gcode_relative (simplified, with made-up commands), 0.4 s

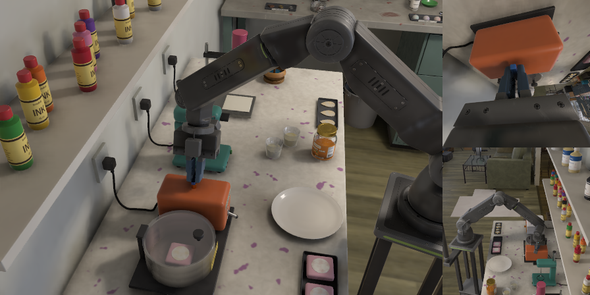R 491 88 132, -10 37 -93, -97 -26 0, 8. Camera 111 737 805, 34 -70 -62, -90 -44 0

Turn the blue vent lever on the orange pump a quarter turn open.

G91 G1 X0.7 Y-0.9 Z8.8 A0.0 B0.1 C-1.1 S45.5
